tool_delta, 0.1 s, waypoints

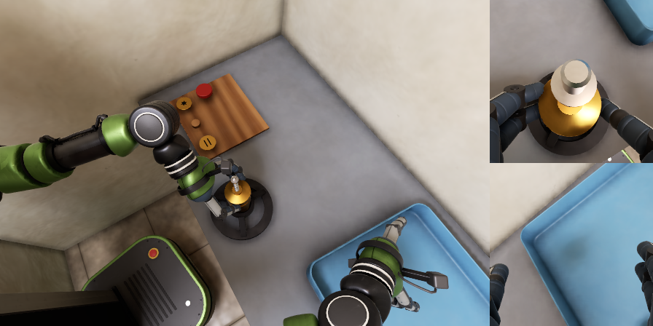R 268 549 39, 67 74 11, -7 21 -98, 126, tips 0 -75 146, 12 74 147, -12 74 147. L -50 577 190, 58 82 0, -3 3 -100, 50, tips 0 33 144, 12 -34 146, -12 -34 146. Base. Camera 1522, -5 91 41, 100 5 0

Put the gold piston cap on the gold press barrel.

R500500500499500500500 L498497499459501557486t500456480i500539486m500539486 B499500500
